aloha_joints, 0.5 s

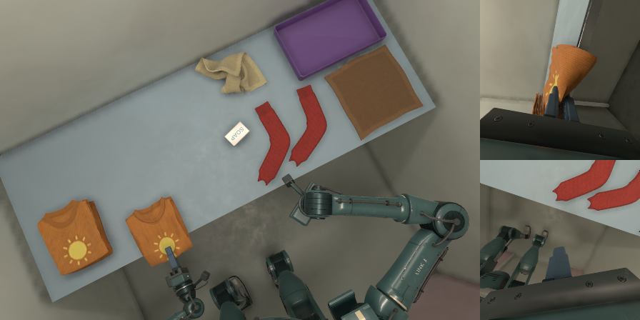R joints 95 67 -91 127 93 -92 30, 358 -258 1022, 1 0 -100, 50 -86 1, 0. L joints 30 47 -99 108 -58 -78 28, 408 193 813, 98 -1 -18, -18 0 -98, 7. Torso joints 432. Base. Camera 434 -87 2061, 12 -6 -99, -45 -89 0
[0.531, 0.829, -1.727, 1.886, -1.007, -1.362, 0.490, 0.06, 1.658, 1.176, -1.586, 2.220, 1.626, -1.598, 0.515, 0.00, 0.432, 0.000, 0.000, 0.000]

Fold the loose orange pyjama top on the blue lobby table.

[0.587, 0.898, -1.682, 2.050, -0.802, -1.319, 0.348, 0.05, 1.658, 1.176, -1.586, 2.219, 1.626, -1.598, 0.515, 0.02, 0.432, 0.000, 0.000, 0.000]
